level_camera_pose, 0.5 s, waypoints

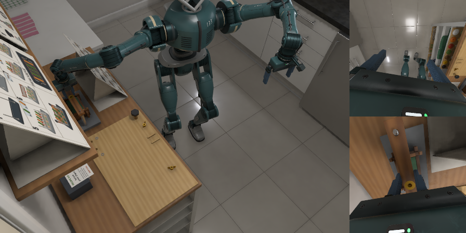R -553 1259 1054, -2 100 3, 83 0 56, 32. L 468 1012 952, 0 100 0, -94 0 -35, 110. Base. Camera 1403, 1 81 59, 100 -1 0
R362815514498600503583500556032 L617753488500600500406500465110 B500500500

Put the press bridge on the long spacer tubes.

R362817513497600504583500556000
